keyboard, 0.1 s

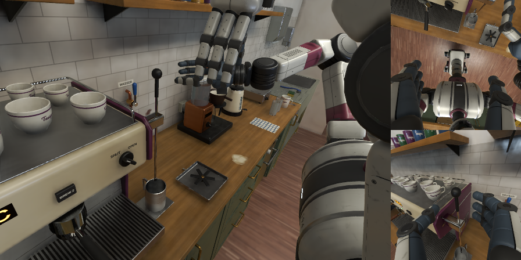R -16 195 619, -99 15 6, 6 0 100, 65, tips 0 -42 145, 23 41 147, 0 41 146, -23 41 147. L 71 98 404, 0 100 0, 43 0 90, 126, tips 0 76 145, 23 -74 147, 0 -74 147, -23 -74 147. Camera 774, 6 52 85, 99 -11 0

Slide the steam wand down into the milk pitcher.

R> r3
